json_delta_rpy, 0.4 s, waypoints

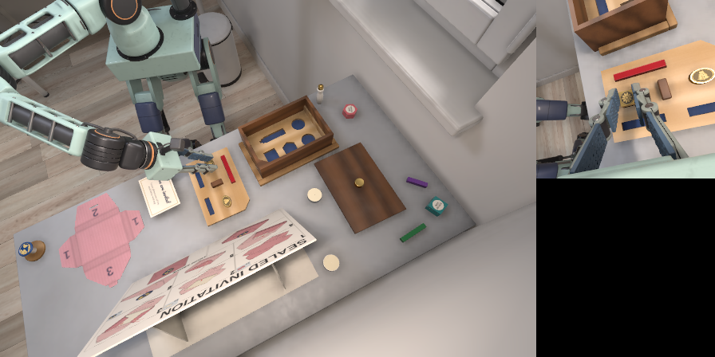R 436 181 41, -23 50 -83, 95 31 -8, 23. Base. Camera 810 380 748, -39 -5 -92, 10 99 -9

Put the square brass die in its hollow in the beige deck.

{"arm": {"position": {"x": 0.7, "y": -0.7, "z": -3.8}, "rotation": {"roll": 3.0, "pitch": -1.7, "yaw": 0.0}, "grip": 0.10}}
